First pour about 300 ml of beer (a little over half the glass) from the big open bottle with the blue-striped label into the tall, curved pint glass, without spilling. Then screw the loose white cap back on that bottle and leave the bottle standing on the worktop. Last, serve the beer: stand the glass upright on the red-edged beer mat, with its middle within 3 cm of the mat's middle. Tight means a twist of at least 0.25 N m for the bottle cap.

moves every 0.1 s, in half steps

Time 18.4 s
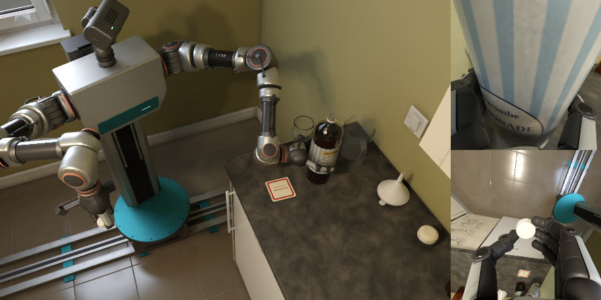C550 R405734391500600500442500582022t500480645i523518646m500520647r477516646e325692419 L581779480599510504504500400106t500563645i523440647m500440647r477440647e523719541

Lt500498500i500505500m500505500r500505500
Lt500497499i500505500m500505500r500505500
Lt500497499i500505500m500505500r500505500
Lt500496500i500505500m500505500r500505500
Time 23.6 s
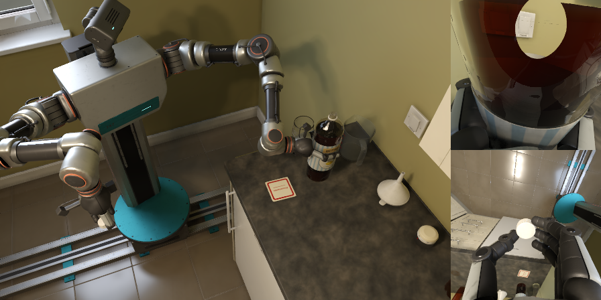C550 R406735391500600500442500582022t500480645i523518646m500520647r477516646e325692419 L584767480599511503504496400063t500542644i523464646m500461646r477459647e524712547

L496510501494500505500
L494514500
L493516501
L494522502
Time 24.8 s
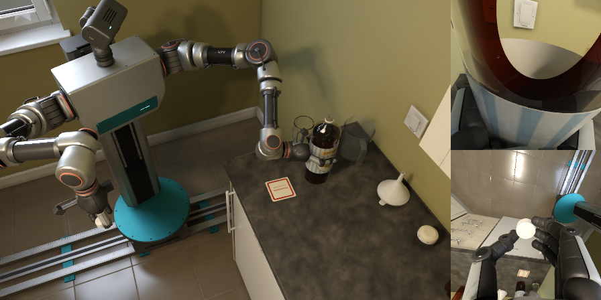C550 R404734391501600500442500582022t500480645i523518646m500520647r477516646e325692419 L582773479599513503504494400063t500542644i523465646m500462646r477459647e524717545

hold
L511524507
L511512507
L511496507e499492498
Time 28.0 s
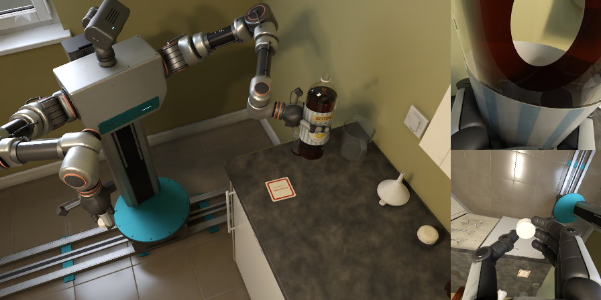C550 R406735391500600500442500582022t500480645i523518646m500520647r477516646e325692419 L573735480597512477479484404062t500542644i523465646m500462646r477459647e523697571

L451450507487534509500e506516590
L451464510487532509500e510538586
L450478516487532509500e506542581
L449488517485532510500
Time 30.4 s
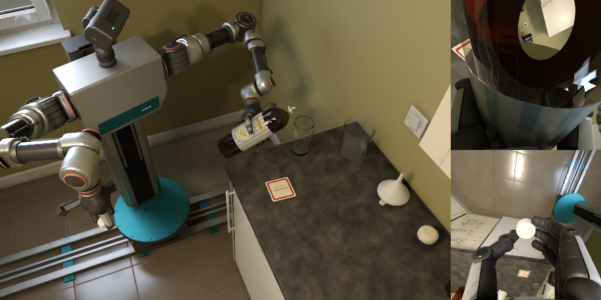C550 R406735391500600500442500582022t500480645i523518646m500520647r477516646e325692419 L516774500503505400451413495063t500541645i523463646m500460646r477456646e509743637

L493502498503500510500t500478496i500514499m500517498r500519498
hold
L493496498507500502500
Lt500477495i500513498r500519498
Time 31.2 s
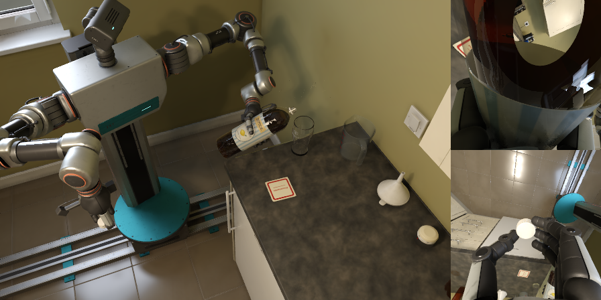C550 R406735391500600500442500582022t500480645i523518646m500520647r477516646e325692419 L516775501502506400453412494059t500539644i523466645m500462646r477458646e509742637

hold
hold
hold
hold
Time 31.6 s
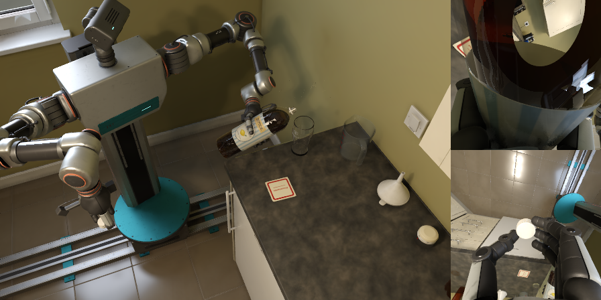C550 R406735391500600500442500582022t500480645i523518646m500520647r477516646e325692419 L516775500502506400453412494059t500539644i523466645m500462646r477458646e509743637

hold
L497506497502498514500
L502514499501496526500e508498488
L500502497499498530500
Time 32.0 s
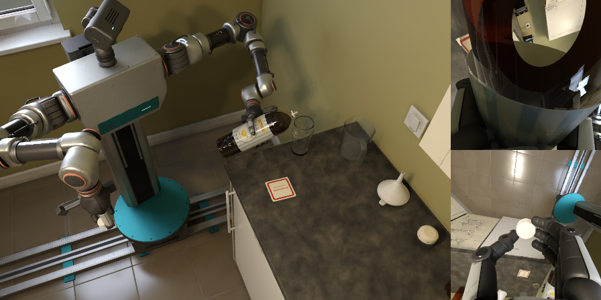C550 R406735391500600500442500582022t500480645i523518646m500520647r477516646e325692419 L517776501503505400461408494059t500539644i523466645m500462646r477458646e510743636

L495484497501500528500
L486466496501500528500
L482460497501500528500
L485464497501500523500
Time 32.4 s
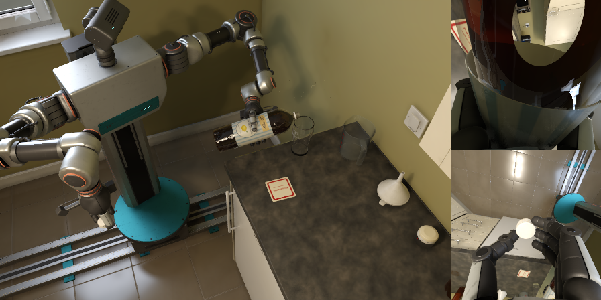C550 R406735391500600500442500582022t500480645i523518646m500520647r477516646e325692419 L516772500503503400480402497059t500539644i523466645m500462646r477458646e510741637

L490472498501500517500
L495480497503500513500
L495484497503500510500
L493488498
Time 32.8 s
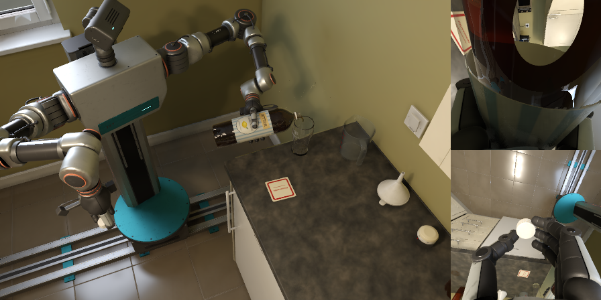C550 R406735391500600500442500582022t500480645i523518646m500520647r477516646e325692419 L516768500502502400489401498059t500539644i523466645m500462646r477458646e509740638

L490490498502500506500
L490490498
L493492498504500505500
L493494498504500505500
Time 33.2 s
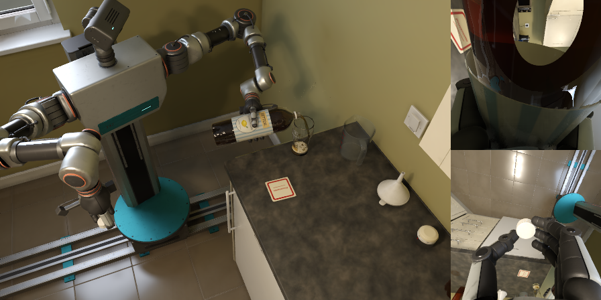C550 R406735391500600500442500582022t500480645i523518646m500520647r477516646e325692419 L516767500502502400490400498059t500539644i523466645m500462646r477458646e509740638

L493494498
L493492498504500505500
hold
L493494498
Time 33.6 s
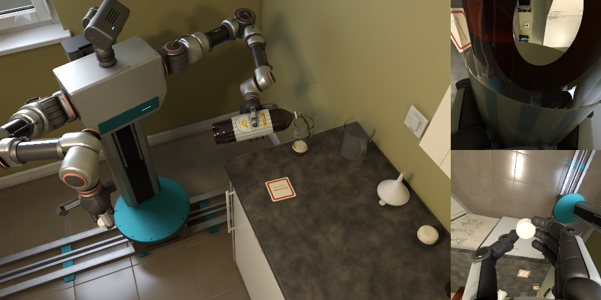C550 R406735391500600500442500582022t500480645i523518646m500520647r477516646e325692419 L515766500502502400491400498059t500539644i523466645m500462646r477458646e509739638

L493494498504500505500
L493494498502500506500
L493494498
hold
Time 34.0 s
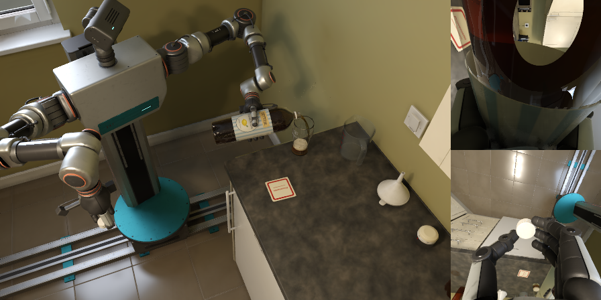C550 R406735391500600500442500582022t500480645i523518646m500520647r477516646e325692419 L515766500502501400493400499059t500539644i523466645m500462646r477458646e509739638

L493494498
hold
hold
L493496498504500505500
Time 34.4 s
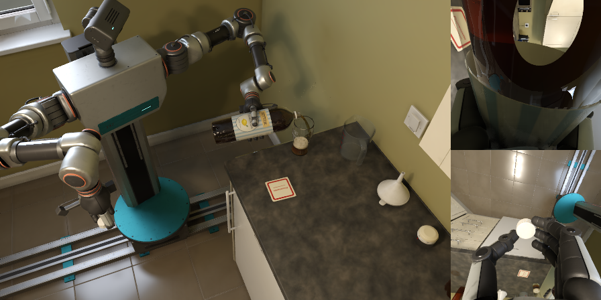C550 R406735391500600500442500582022t500480645i523518646m500520647r477516646e325692419 L515765500502501400493400499059t500539644i523466645m500462646r477458646e509739638

L493494498
hold
hold
L493494498504500505500
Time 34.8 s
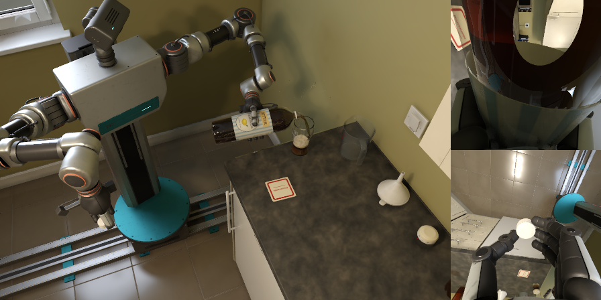C550 R406735391500600500442500582022t500480645i523518646m500520647r477516646e325692419 L515765500502501400494400498059t500539644i523466645m500462646r477458646e509739638

hold
hold
L493496498503500503500
L495494497
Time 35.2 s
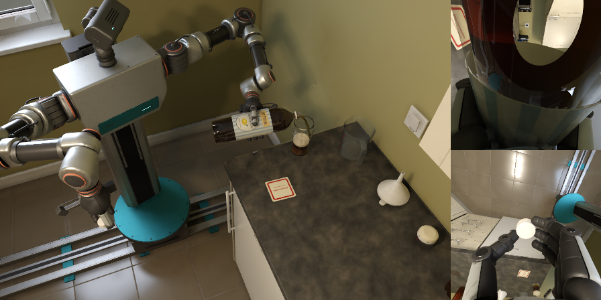C550 R406735391500600500442500582022t500480645i523518646m500520647r477516646e325692419 L515765500502501400495400499059t500539644i523466645m500462646r477458646e509739638

hold
L493496498504500505500
hold
L493494498
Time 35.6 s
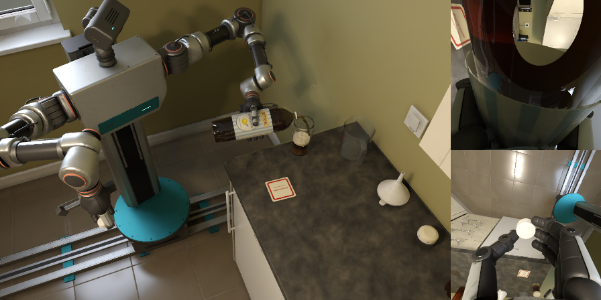C550 R406735391500600500442500582022t500480645i523518646m500520647r477516646e325692419 L515765500502501400496400499059t500539644i523466645m500462646r477458646e509739638

hold
hold
L493496498
hold
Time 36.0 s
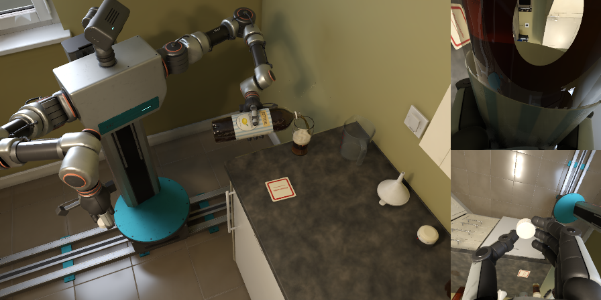C550 R406735391500600500442500582022t500480645i523518646m500520647r477516646e325692419 L515764500502501400495400499059t500539644i523466645m500462646r477458646e509738638

hold
hold
hold
L493494498504500505500
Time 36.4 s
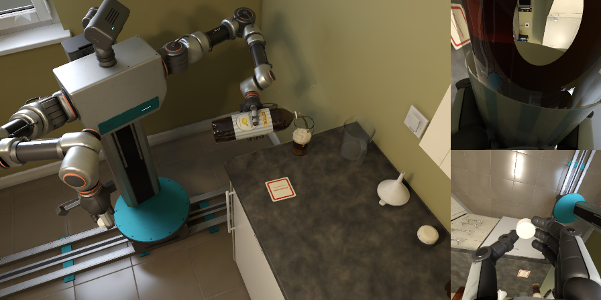C550 R406735391500600500442500582022t500480645i523518646m500520647r477516646e325692419 L515764500502501400496400499059t500539644i523466645m500462646r477458646e509738638

L493492498502500506500
hold
hold
hold
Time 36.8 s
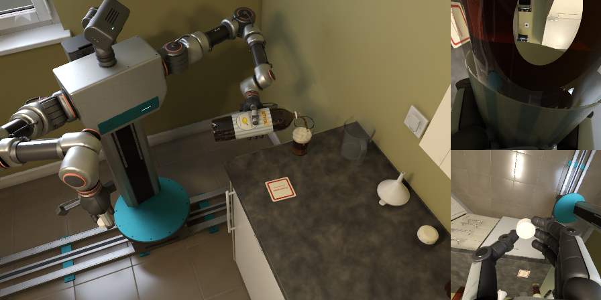C550 R406735391500600500442500582022t500480645i523518646m500520647r477516646e325692419 L515764500502501400497400499059t500539644i523466645m500462646r477458646e509738638

hold
L493496498
hold
L493500498503500500500
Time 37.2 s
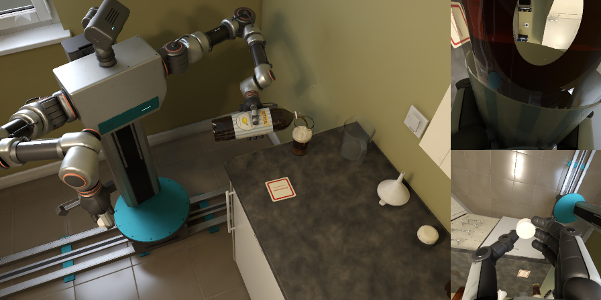C550 R406735391500600500442500582022t500480645i523518646m500520647r477516646e325692419 L515764500502501400497400499059t500539644i523466645m500462646r477458646e509738638

L494508500505500496500
L496518498505500490500
L499526498507500484500
L502532499507500478500
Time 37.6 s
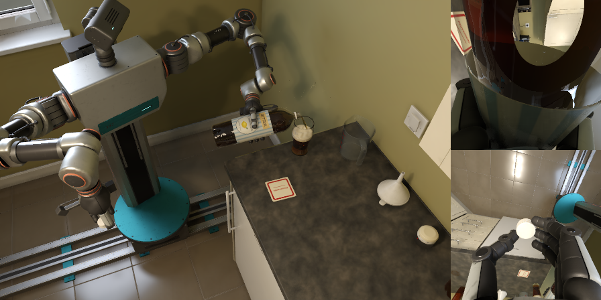C550 R406735391500600500442500582022t500480645i523518646m500520647r477516646e325692419 L516769500502503400485401497059t500539644i523466645m500462646r477458646e509739637

L502536499506500476500
L502538499506500474500
L500534500506500474500
L496514498506500479500
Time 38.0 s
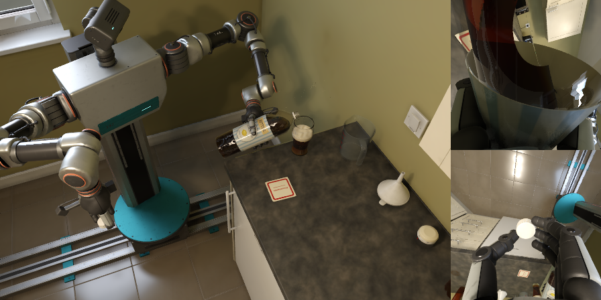C550 R406735391500600500442500582022t500480645i523518646m500520647r477516646e325692419 L518777501503504400464407495059t500539644i523466645m500462646r477458646e511741635

L490492498507500486500
L487480498505500488500
L490478498505500488500
L493478498506500482500
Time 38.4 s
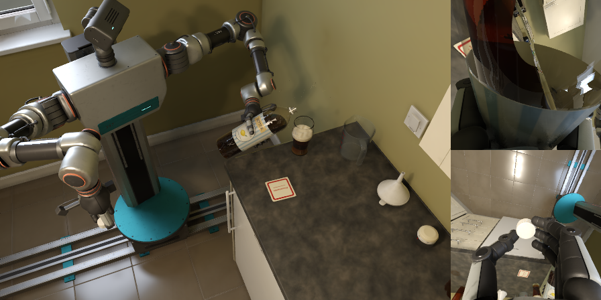C550 R405735391500600500442500582022t500480645i523518646m500520647r477516646e325692419 L517774500504506400452413493059t500539644i523466645m500462646r477458646e510742636

L492476497506500476500
L490472485508502472500
L485468470507506471500
L477468446505512472500
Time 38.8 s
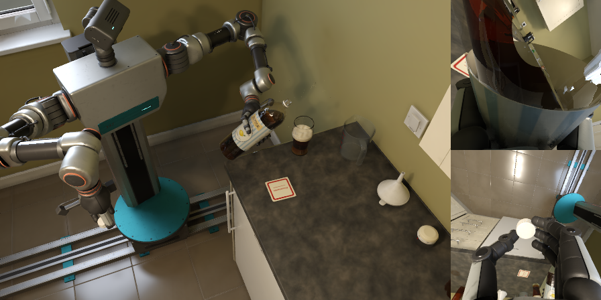C550 R406734391500600500442500582022t500480645i523518646m500520647r477516646e325692419 L515769496502507400432427493059t500539644i523466645m500462646r477458646e511740636

L471468422505514475500
L465470409506516479500e558484411
L462470406503518482500e558478401
L462472406501518483500e551470393
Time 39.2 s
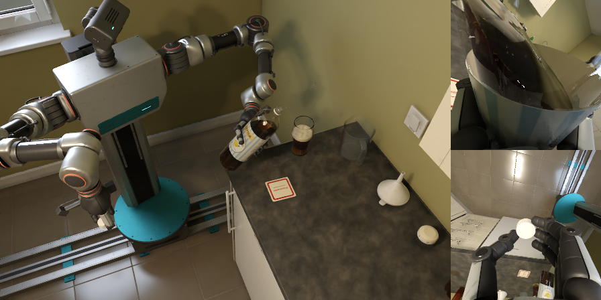C550 R406735391500600500442500582022t500480645i523518646m500520647r477516646e325692419 L509762477490508401420440503059t500539644i523466645m500462646r477458646e522737618

L461474407503518485500e543458387
L461474407503520485500e535444386
L459476409501520483500e524442380
L454478413500522482500e514444381
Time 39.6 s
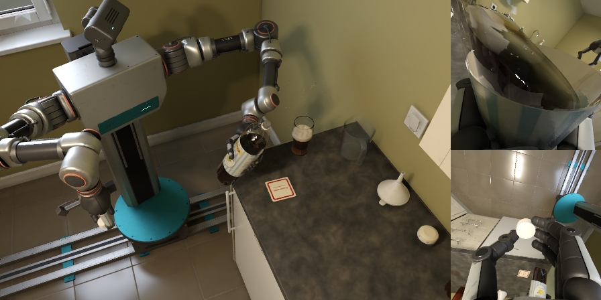C550 R406735391500600500442500582022t500480645i523518646m500520647r477516646e325692419 L501759457476509403414452516059t500539644i523466645m500462646r477458646e530728594

L450480419499524480500e504444384
L447482429496524480500e496446390
L445490439496524480500i500513499m500516498r500518498e490452398
L443498451495524478500e487460414
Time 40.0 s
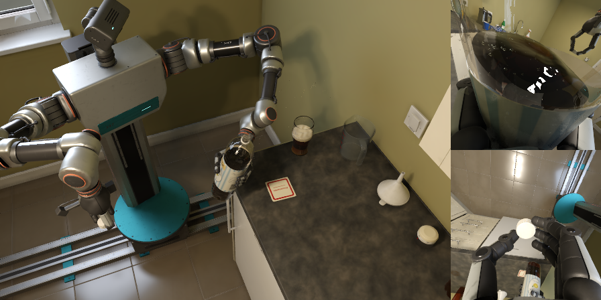C550 R406735391500600500442500582022t500480645i523518646m500520647r477516646e325692419 L489757441460509409412467535059t500539644i523467645m500463646r477459646e530719572

L442502463495524478500e485474421
L443504470493524480500e485478434
L445506476494522481500e484484435
L453506482494518484500e485486445
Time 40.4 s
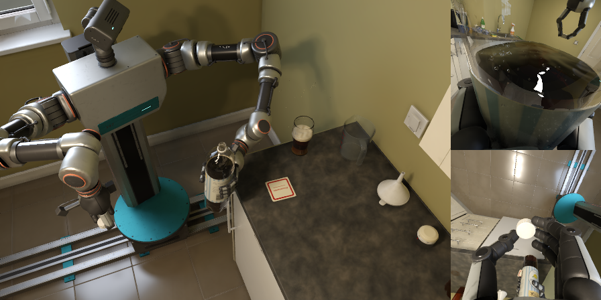C550 R406735391500600500442500582022t500480645i523518646m500520647r477516646e325692419 L478759435447509416416481551058t500540644i523467645m500464646r477460646e528717557

L461502486495516488500e486488456
L472500489498512491500e488488468
L482498494499508493500e491488477
L490496501e493488485
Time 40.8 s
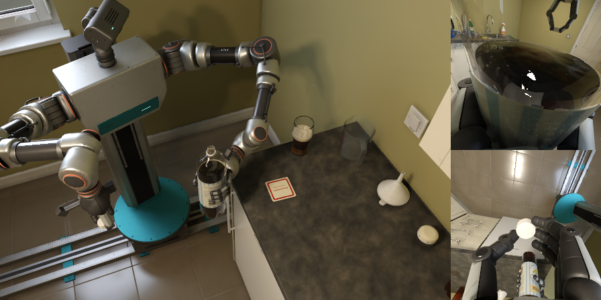C550 R405735391500600500442500582022t500480645i523518646m500520647r477516646e325692419 L472761432440509421420489559058t500540644i523468645m500464646r477460646e526718551

L494492502e495486494
Le496486498
Le496486498
Le496486495
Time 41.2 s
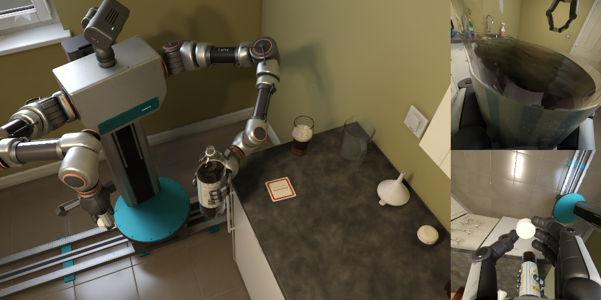C550 R405735391500600500442500582022t500480645i523518646m500520647r477516646e325692419 L471761432440509421420489559058t500540644i523468645m500464646r477460646e526718550

Le496486498
Le496486498
Le496486495 B500500502
Le496486495 B500500511
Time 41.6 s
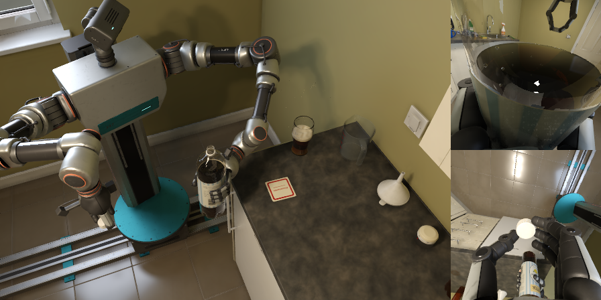C550 R406735391500600500442500581022t500480645i523518646m500520647r477516646e326692419 L472761433440509420420489559058t500540644i523468645m500464646r477460646e526718551

Le496486498 B500500525
Le495484497 B500500541
B500500554
B500500564
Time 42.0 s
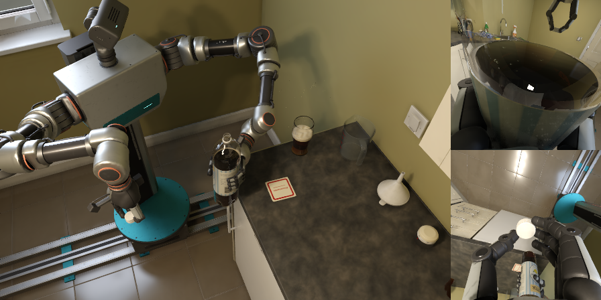C550 R428735396500600501431500573022t500480645i523518646m500520647r477516646e341692414 L487761446451509413413489548058t500540644i523468645m500464646r477460646e525717567

L500494506505500496500 B500500569
B500500570
B500500566
B500500559
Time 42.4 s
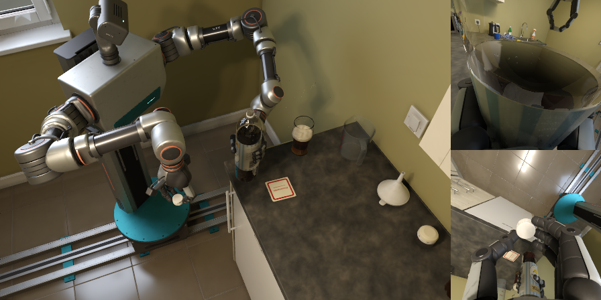C550 R459735411500600500418500557022t500480645i523518646m500520647r477516646e371692410 L507761472471509405405489528058t500540644i523468645m500464646r477460646e519717598

B500500549
L494492500503500497500 B500500536
B500500520
hold
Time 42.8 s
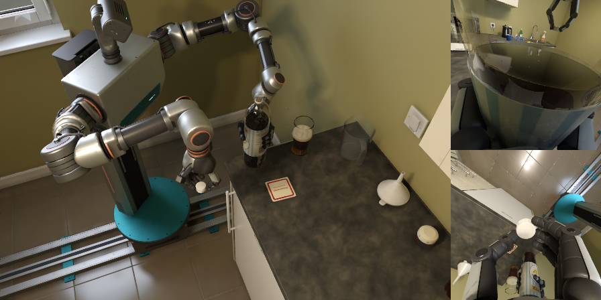C550 R472735420500600500413500549022t500480645i523518646m500520647r477516646e387692410 L514761485480509403402490519058t500540644i523468645m500464646r477460646e512717615

hold
hold
hold
hold
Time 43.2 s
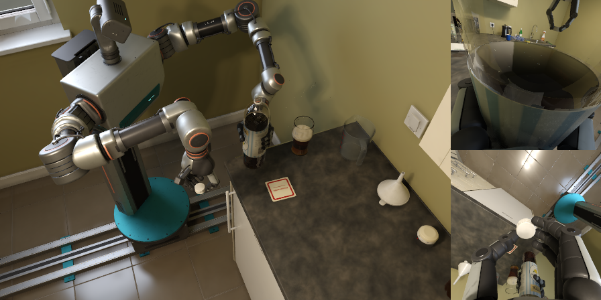C550 R471735419500600500413500549022t500480645i523518646m500520647r477516646e387692410 L513761484479509403402490520058t500540644i523468645m500464646r477460646e513717614

R503492516500496500500 L496506501504500502500
R511488528500494500500 L490522495504502502500
R522482547500488500500 L491534492
R532476565500484500500e540480532 L495534494503502500500
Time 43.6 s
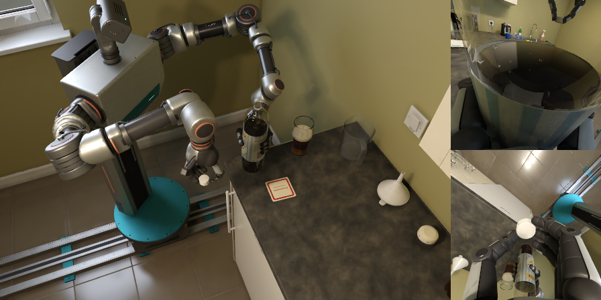C550 R475732426500600501410499543022t500480645i523518646m500520647r477516646e391691412 L512768483478510403403488520058t500540644i523468645m500464646r477460646e514721613

R540468581499480498500e548474541 L496528501
R544464591499478498500e556476547 L495518504
R544464591500478500500e560478552
R542466590502478499500e558480556 L496496501
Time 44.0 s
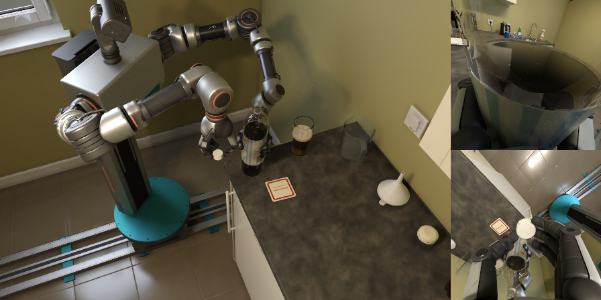C550 R484726443500600500405500530022t500480645i523518646m500520647r477516646e403685423 L512772483478509403403488521058t500540644i523468645m500464646r477460646e514725611

R544466589502476499500e559484560
R545466590500476500500e559486566
R547468592500478500500e558488571
R545472593502478499500e556492575
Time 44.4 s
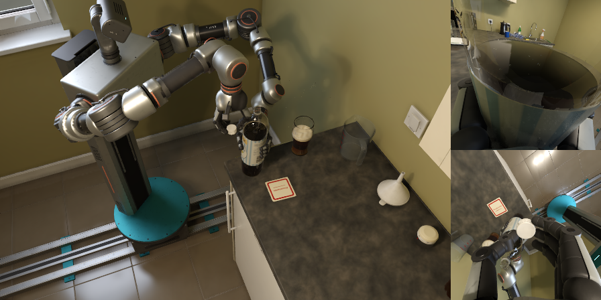C550 R496718465499600500401499511022t500480645i523518646m500520647r477516646e416682437 L512772483478509403403488521058t500540644i523468645m500464646r477460646e514724611

R545476593500476497500e555496580
R545480593499476498500t500504499i500498499m500494498e556500587
R547490592500478500500i500497499r500499500e554506591
R545502590502478499500t500505499m500493498e548514588
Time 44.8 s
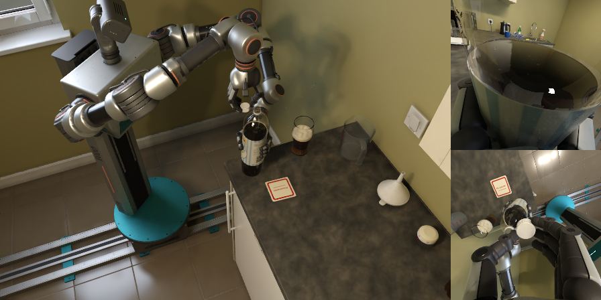C550 R507715485499600500400499493022t500480645i523517646m500520646r477516646e428682456 L512772483478509403403488521058t500540644i523468645m500464646r477460646e514724611

R538514575500480497500e540518568
R529522559499486498500e528520552
R519520541500490500500t500504499m500495499e520516538
R512514526502492499500t500503499i500499500r500501500
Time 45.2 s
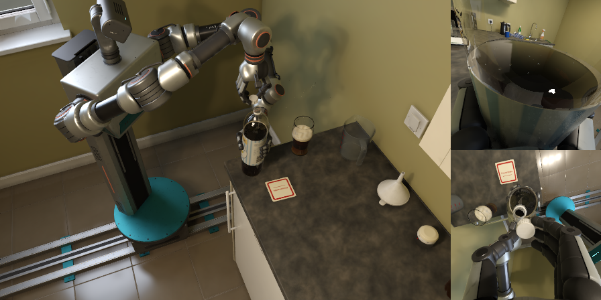C550 R513719497499600500402499483022t500480645i523517646m500519647r477516646e435686470 L512772483478509403403488521058t500540644i523468645m500464646r477460646e514724611

R505506515m500496499
hold
Ri500499500
hold
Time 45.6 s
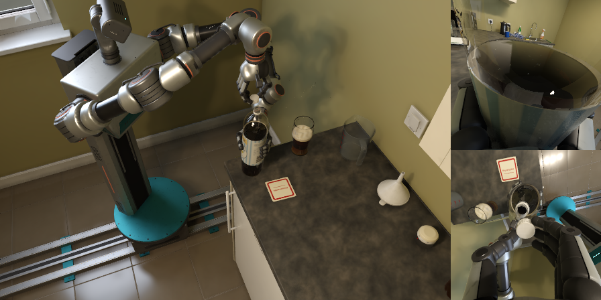C550 R513720498500600501402500482022t500479645i523518646m500520647r477516646e436687471 L512772483478510403403488521058t500540644i523468645m500464646r477460646e514724611

R498498501
hold
L496496501503500497500
L494498502502500496500
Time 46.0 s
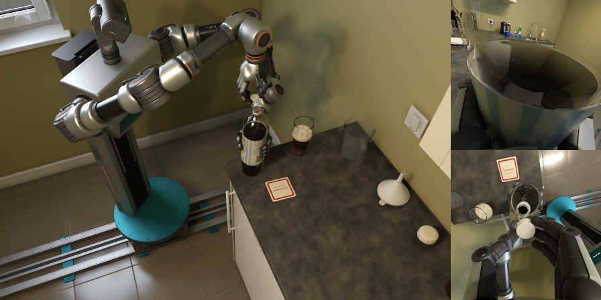C550 R513720498500600501402500482022t500479645i523518646m500520647r477516646e436687471 L512772483478510403403489521058t500540644i523468645m500464646r477460646e514724611

L493498501502500496500
L491500502503500495500
L493500501502500496500
hold
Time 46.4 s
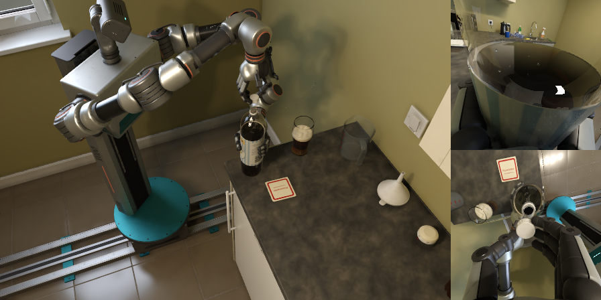C550 R513720498500600501402500482022t500479645i523518646m500520647r477516646e436687471 L510772483479510403402492521058t500540644i523468645m500464646r477461646e514725612

hold
R498502488
R496506480
R495512475 L500498500
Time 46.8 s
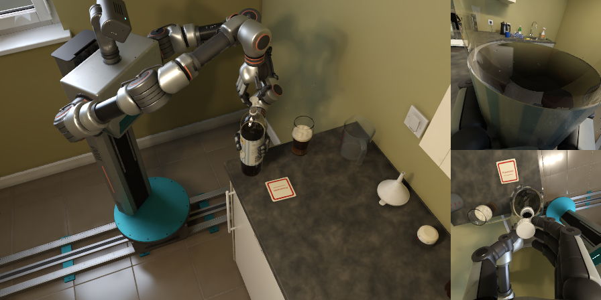C550 R513721495500600501402500482022t500479645i523518646m500520647r477516646e435687468 L510772483479510403402492521058t500541644i523468645m500465646r477461646e514725612

R496518480
R498520488
R499518496
R500516500
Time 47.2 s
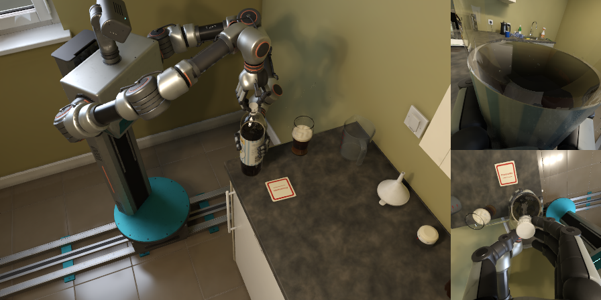C550 R512724493500600501402500482022t500479645i523518646m500520647r477516646e435689463 L510772483479510403402492520058t500541644i523468645m500465646r477461646e514725612

R501514502500504500500
R501508502500522500500e498494504
R503504500498544501500e496490511
R506502500498572501500i500499499
